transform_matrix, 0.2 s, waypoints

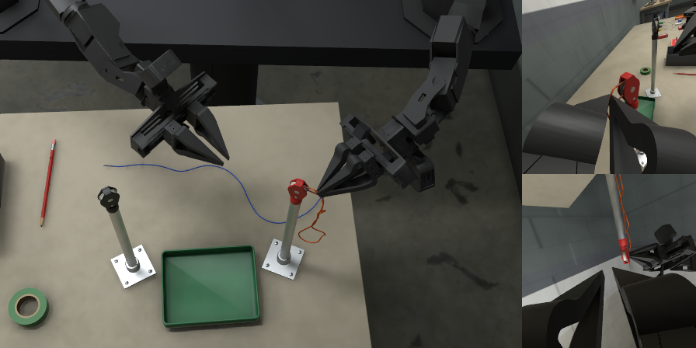R 558 6 289, 66 74 -10, -75 66 -3, 11. L 615 152 297, 55 -75 -37, -80 -34 -50, 2. Camera 1031 22 1178, -45 4 -89, 1 100 4
right matrix: -0.045 -0.751 0.659 0.558 -0.099 0.660 0.745 0.006 -0.994 -0.031 -0.104 0.289; gripper: 0.011
left matrix: -0.244 -0.798 0.551 0.615 -0.568 -0.344 -0.748 0.152 0.786 -0.495 -0.369 0.297; gripper: 0.002

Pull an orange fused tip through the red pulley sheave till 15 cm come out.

right matrix: -0.046 -0.750 0.659 0.558 -0.100 0.660 0.744 0.006 -0.994 -0.031 -0.105 0.289
left matrix: -0.266 -0.783 0.563 0.615 -0.624 -0.305 -0.719 0.151 0.735 -0.543 -0.407 0.296; gripper: 0.001
